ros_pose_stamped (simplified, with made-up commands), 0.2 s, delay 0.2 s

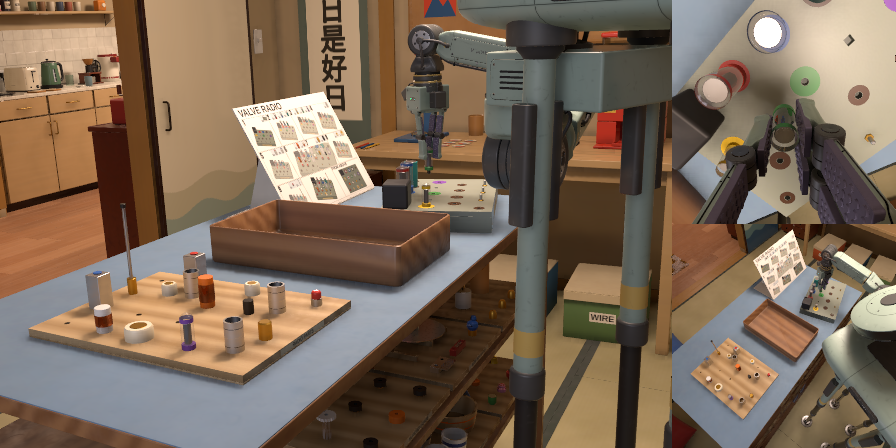R 670 -220 156, 0 0 -100, -12 -99 0, 17. Base. Camera -558 1004 439, 77 -59 -25, -62 -78 -4
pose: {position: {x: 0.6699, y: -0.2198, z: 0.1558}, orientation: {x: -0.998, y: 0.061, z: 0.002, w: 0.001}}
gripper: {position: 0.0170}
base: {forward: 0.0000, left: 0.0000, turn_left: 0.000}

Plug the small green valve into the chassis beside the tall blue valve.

pose: {position: {x: 0.6817, y: -0.2454, z: 0.1222}, orientation: {x: -0.998, y: 0.063, z: -0.001, w: -0.003}}
gripper: {position: 0.0000}
base: {forward: 0.0000, left: -0.0002, turn_left: 0.000}
